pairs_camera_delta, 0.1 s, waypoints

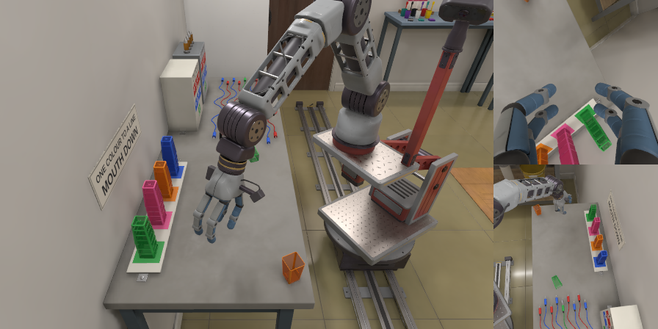R -71 143 720, -25 89 37, -50 22 -84, 58, tips 19 -37 147, 18 37 147, -18 37 147, -18 -37 147. Base. Camera 680, 0 -79 -61

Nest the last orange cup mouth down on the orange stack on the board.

position x=+103 y=+13 z=-5 rotation rx=-21.3 ry=+27.9 rz=-19.8 thumb thumb_x=+0 thumb_y=+0 thumb_z=+0 index index_x=+0 index_y=+0 index_z=+0 middle middle_x=+0 middle_y=+1 middle_z=+0 ring ring_x=+0 ring_y=+0 ring_z=+0 | base forward=+0 left=+0 turn_left=+0.0
